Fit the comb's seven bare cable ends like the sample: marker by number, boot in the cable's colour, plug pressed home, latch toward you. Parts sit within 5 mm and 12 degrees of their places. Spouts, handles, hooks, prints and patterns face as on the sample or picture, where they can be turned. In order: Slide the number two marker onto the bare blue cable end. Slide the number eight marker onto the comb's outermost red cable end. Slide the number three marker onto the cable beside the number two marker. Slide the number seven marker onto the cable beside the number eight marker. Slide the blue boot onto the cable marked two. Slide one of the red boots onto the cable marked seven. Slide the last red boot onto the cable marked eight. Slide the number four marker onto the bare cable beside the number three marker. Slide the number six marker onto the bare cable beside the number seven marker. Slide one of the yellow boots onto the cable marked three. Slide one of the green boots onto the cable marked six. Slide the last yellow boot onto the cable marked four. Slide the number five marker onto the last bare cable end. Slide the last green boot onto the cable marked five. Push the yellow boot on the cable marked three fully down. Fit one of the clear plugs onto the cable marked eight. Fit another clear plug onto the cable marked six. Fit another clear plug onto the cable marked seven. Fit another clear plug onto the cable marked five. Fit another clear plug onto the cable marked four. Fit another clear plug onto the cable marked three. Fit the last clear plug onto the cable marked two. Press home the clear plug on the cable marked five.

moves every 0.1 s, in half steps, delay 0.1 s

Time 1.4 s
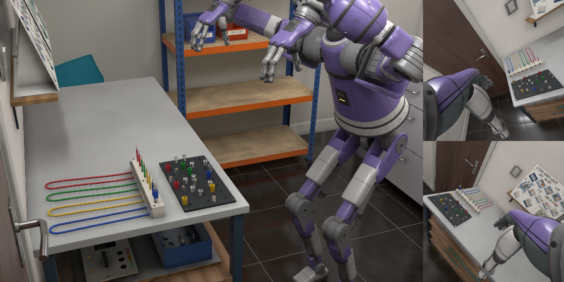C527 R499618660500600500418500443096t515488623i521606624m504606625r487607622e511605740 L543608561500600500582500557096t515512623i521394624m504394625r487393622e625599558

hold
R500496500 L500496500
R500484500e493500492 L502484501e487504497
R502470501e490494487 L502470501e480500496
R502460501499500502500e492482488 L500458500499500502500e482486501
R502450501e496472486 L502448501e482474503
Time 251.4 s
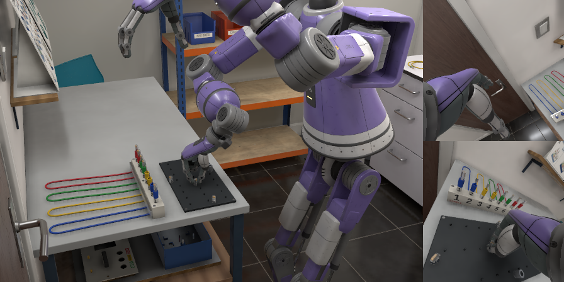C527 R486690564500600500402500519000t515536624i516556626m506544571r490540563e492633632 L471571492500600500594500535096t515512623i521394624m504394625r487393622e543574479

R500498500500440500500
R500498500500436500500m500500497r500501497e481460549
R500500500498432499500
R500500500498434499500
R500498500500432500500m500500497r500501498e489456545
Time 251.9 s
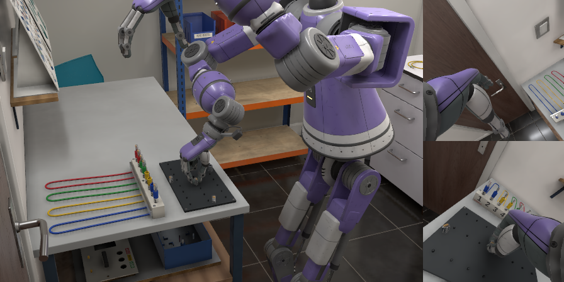C527 R486690564500600500407500464000t515537624i517556626m506544567r490541558e488624644 L471571492500600500594500535096t515512623i521394624m504394625r487393622e543574479

R501500498500434500500
R501500498498434499500
R500500500500436497500t502508498m500501498r499501499e486450520
R499500502501434498500
R500500500498432499500
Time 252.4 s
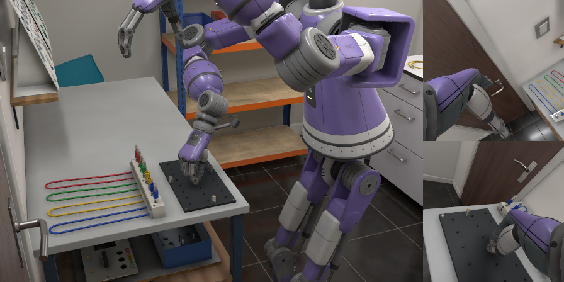C527 R486690564500600500446500416000t515537624i517556626m506544564r490542556e485613653 L471571492500600500594500535096t515512623i521394624m504394625r487393622e543574479

R501502498498434499500e473430473
R498502499500448500500
R498502499501462498500t501507498i500493498
R498502499501480498500t500502499i500498499
R497502500t499500500i500501500
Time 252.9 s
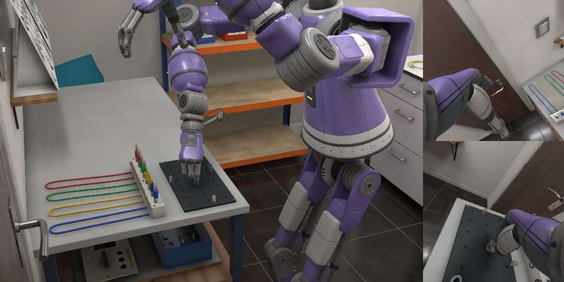C527 R486690564500600500493500400000t516536625i517556626m506545563r489543556e479596646 L471571492500600500594500535096t515512623i521394624m504394625r487393622e543574479

Rt500499500i501501500
Rt499498500i500502500
Rt500497500i500502500
Rt500493500i499505499m500500502r500499502
Rt500493500r500499505
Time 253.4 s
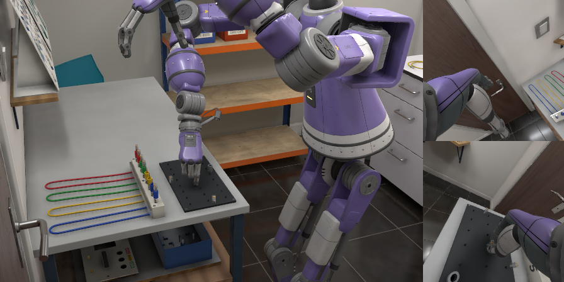C527 R486690564500600501499501400002t515535624i517559626m506545563r489543556e478594644 L471571492500600500594500535096t515512623i521394624m504394625r487393622e543574479

Rt500494500m500499507r501497506
Rt500499500m500499504r501498506
R500496500t500502500i499500500m500499507r501499505
R500482500m500500505r500500504
R500470500500504500500m500500505
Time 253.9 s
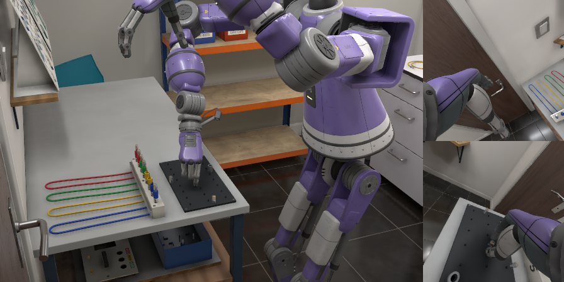C527 R486690564500600501499501400010t515529624i516563625m506544569r490540563e478594644 L471571492500600500594500535096t515512623i521394624m504394625r487393622e543574479

R501472498500526500500
R500484500500552500500
R496490505500568500500m500500501
R493488505499570502500e519558521
R493488502499570502500e513544497
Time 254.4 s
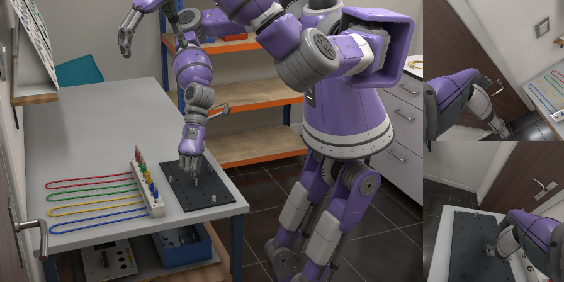C527 R486684564501600501466501406008t515531624i515563625m506543574r490540566e482603653 L471571492500600500594500535096t515512623i521394624m504394625r487393622e543574479

R496488499499570502500e507540482
R497488500500570500500
R497490503502570501500
R499490502502570501500
R499490502500570500500e501532444
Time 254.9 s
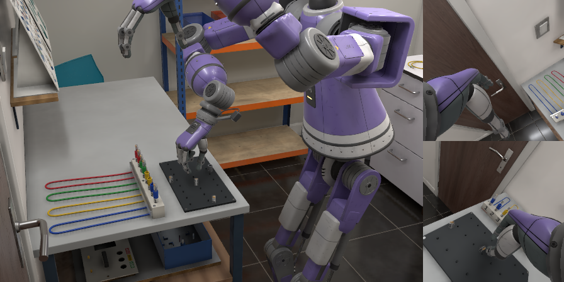C527 R484681565500600500415500447008t515531624i515563625m506543574r490540566e484614649 L471571492500600500594500535096t515512623i521394624m504394625r487393622e543574479

R497490500503570500500e502526440
R497492500503562500500e506526445
R500496500502538501500e505516465
R502500501502512501500
hold
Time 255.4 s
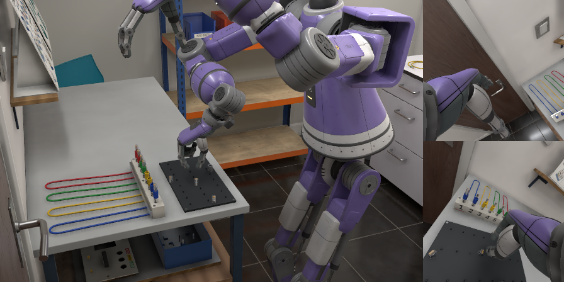C527 R484679565500600500400500500008t515531624i515563625m506543574r490540566e486622636 L471571492500600500594500535096t515512623i521394624m504394625r487393622e543574479

hold
R504516498501500498500
R508532496
R510544498500502500500
R508548499
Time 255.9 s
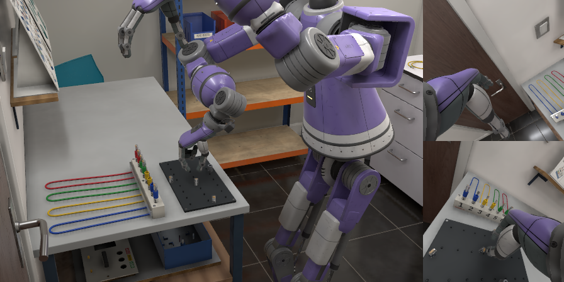C527 R485682565500600501400500501008t515531624i515563625m506543574r490540566e487623635 L471571492500600500594500535096t515512623i521394624m504394625r487393622e543574479

R507540501
R503526500t500503500i500498500
R500512500t500505500i501496500
R500504500
Rt499505500i500496500
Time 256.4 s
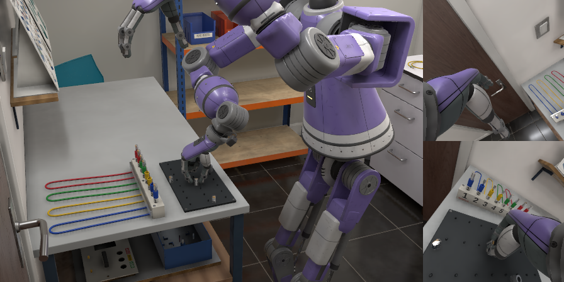C527 R486691565500600501400500502006t515532624i515562625m506543574r490540566e489628635 L471571492500600500594500535096t515512623i521394624m504394625r487393622e543574479

Rt500504500i500496500
Rt500501500i500499500
Rt501505498i501495498m500500499r500500499
Rt501510496i502491496m500500497r500500497
R500496500t501513495i502488495
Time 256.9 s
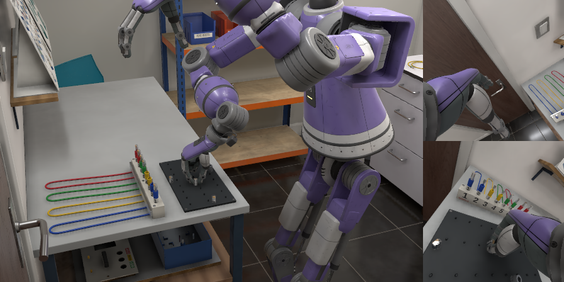C527 R486691565500600500400500502001t515535625i516559626m506543574r490540566e489628635 L471571492500600500594500535096t515512623i521394624m504394625r487393622e543574479

R500482500t501512496i502489496m500500497r500500497e493488499
R500464500500496500500m500500497r500500497e486478504
R496454499500474500500m500500497e481464521
R490452497500450500500m500500497r500500497e477450541
R478456495500438500500e479440552
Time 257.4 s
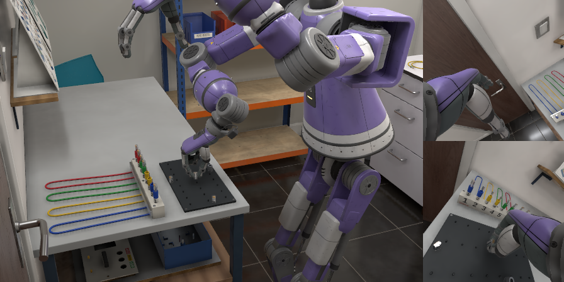C527 R486684564500600500400500494000t515537624i517558625m506544569r490540561e487624637 L471571492500600501594500535096t515512623i521394624m504394625r487393622e543574479

R471462492500434500500m500500497r500501497e484440554
R463468488498434499500e490442554
R458474489500434497500e494444546
R455480489501434498500m500500497r500501499e495446535
R456480488498434499500e492446522
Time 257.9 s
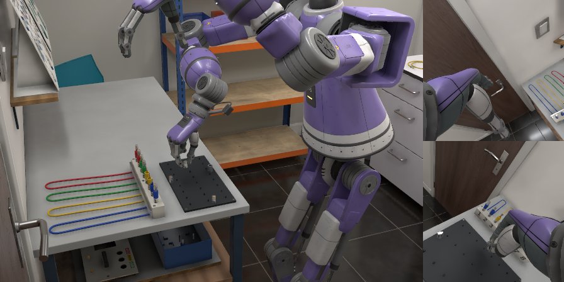C527 R477674562500600501422501438000t515537624i517558625m507544566r490541557e482608650 L471571492500600500594500535096t515512623i521394624m504394625r487393622e543574479

R454482486498434499500
R456484488498436499500m500501499r500501499
R456484488498440499500
R460490489500448500500
R462492490499454502500
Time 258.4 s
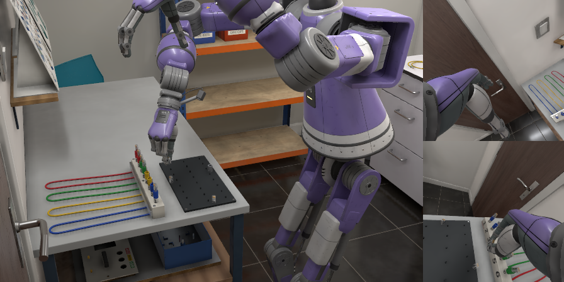C527 R467670559501600501466501406000t515537624i517558625m507544563r490542556e480593650 L471571492500600500594500535096t515512623i521394624m504394625r487393622e543574479

R460494489499450502500e499532479
R463498488500448500500e500554472
R465500490500450500500e499546460
R468502489500458500500e498532452
R476500491500472500500e499518460
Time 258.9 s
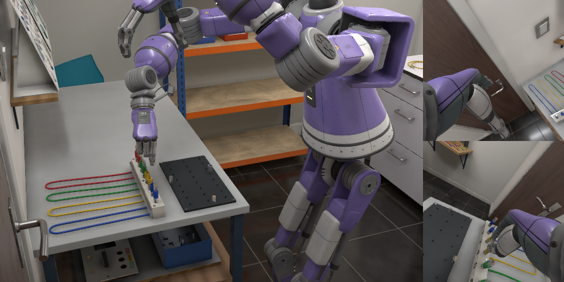C527 R456668556500600501511500401000t515537624i517558625m507545563r490543556e479599642 L471571492500600500594500535096t515512623i521394624m504394625r487393622e543574479

R493502497500488500500e499506482
hold
R499500502
hold
R497502500
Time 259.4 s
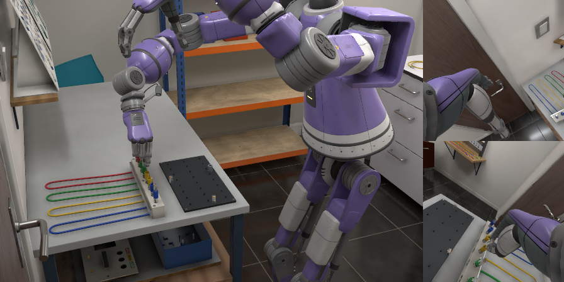C527 R452669554500600500528500404000t515537624i517558625m507545563r490543556e479601637 L471571492500600500594500535096t515512623i521394624m504394625r487393622e543574479

R499506502t502511496
R499508502
R499510502
R500512500
R501514498
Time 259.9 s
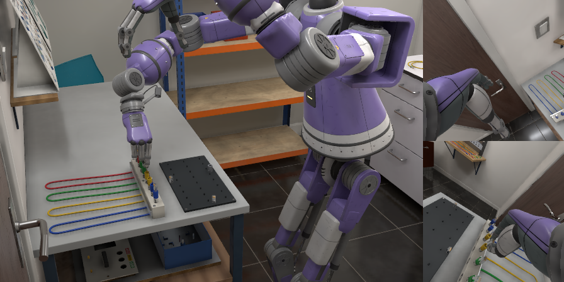C527 R452670555500600500528500404000t516537624i517558625m507545563r490543556e479602637 L471571492500600500594500535096t515512623i521394624m504394625r487393622e543574479

hold
R500504500
hold
hold
R500504500499500502500
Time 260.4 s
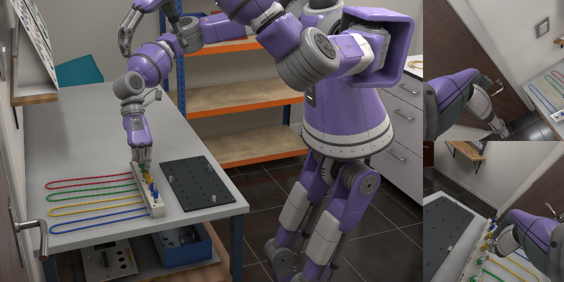C527 R452672554500600500528500404000t516537624i517558625m507545563r490543556e479604636 L471571492500600500594500535096t515512623i521394624m504394625r487393622e543574479

R500508500497498503500t502514495i501486495
R500508500497494507500
R500508500498492509500i502486495
R500510503501506498500
R500512503504518488500
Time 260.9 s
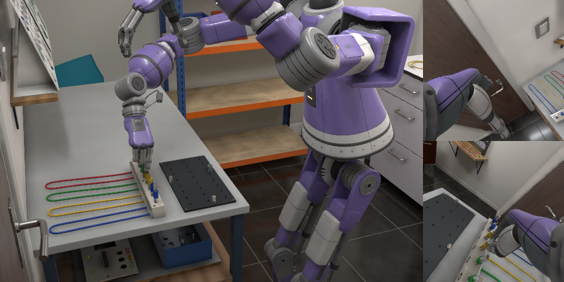C527 R452673554496600498532500405000t516537624i516558625m507545563r490543556e479604637 L471571492500600500594500535096t515512623i521394624m504394625r487393622e543574479

R500514503503504497500
R502514501498486509500
R502514501500492503500
R499514502503508493500
R499508502503508493500
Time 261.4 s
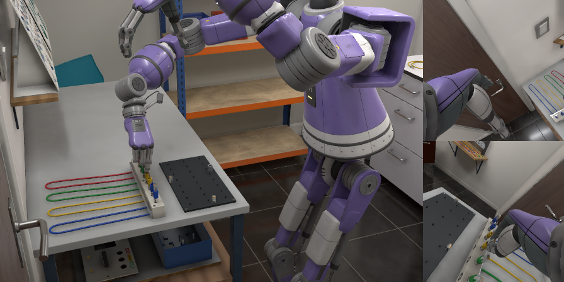C527 R452674554497600499530500405000t516537624i516558625m507545563r490543556e480605637 L471571493500600500594500535096t515512623i521394624m504394625r487393622e543574479

R502502501503498497500
R502500501
R502502501500498500500
hold
hold
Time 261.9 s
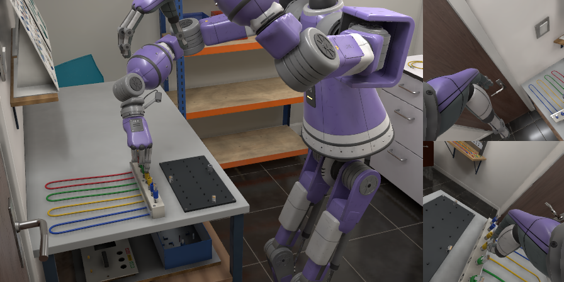C527 R452673554500600500528500404000t516537624i516558625m507545563r490543556e479605636 L471571492500600500594500535096t515512623i521394624m504394625r487393622e543574479

R502504501498494506500t501515495i503484494
R502506501497492510500e498494506
R502510501502506501500t501516494i503483493
R500512503505518491500
R499514502503504497500
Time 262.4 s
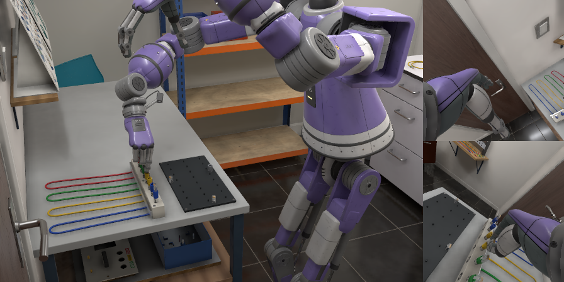C527 R452673554496600498531500405000t516537624i516558625m507545563r490543556e479604637 L471571492500600500594500535096t515512623i521394624m504394625r487393622e543574479

R500516503498484509500
R500516503499492502500
R499516502503508490500
R499508502
R500500503501498498500
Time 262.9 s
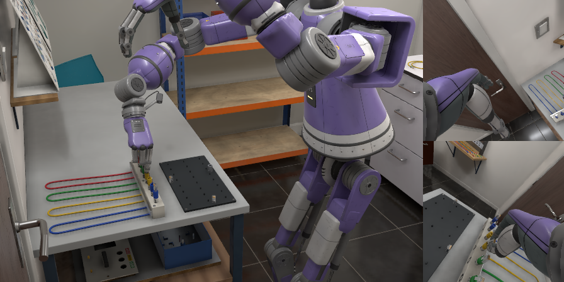C527 R452674554499600499527499404000t516537624i516557624m507545563r490543556e479605636 L471571492500600500594500535096t515512623i521394624m504394625r487393622e543574479

R500500503
hold
hold
hold
R500500500
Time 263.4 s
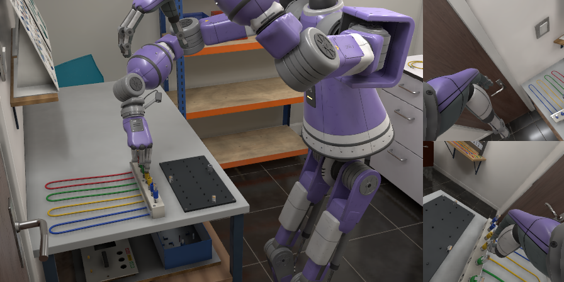C527 R452673554500600499528499404000t515537624i516557624m507545563r490543556e479605636 L471571492500600500594500535096t515512623i521394624m504394625r487393622e543574479

Rt501513496i502488496
Rt501504499i501496499
R500500500t500499500i500501500
Rt500499500i500501500
Rt500498500i500501500
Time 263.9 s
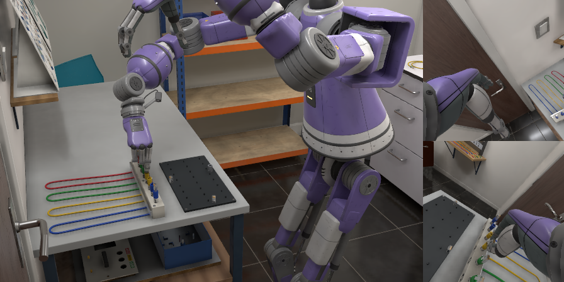C527 R452673554500600500528500404001t515536624i516558625m507545563r490543556e479605636 L471571492500600500594500535096t515512623i521394624m504394625r487393622e543574479

Ri500501500
hold
hold
Rt500499500m500500501r500500501
Rt500498500i499501500m500499505r500499505
Ri499502500m500499504r500497506
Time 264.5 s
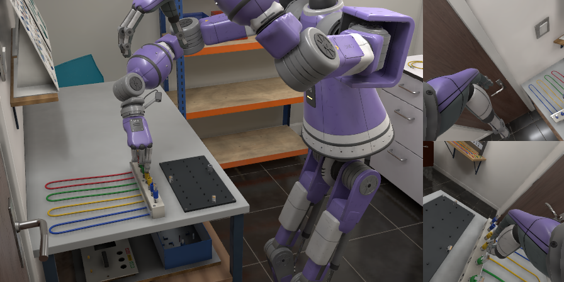C527 R452673554500600500528500404003t515534624i516560625m507545563r490543556e479605636 L471571492500600500594500535096t515512623i521394624m504394625r487393622e543574479

Rt500498500m500499507r500498507
Rr500499505
Rt500497500i500503500m500501504r500500504
Rm500500502
R500498500m499500502
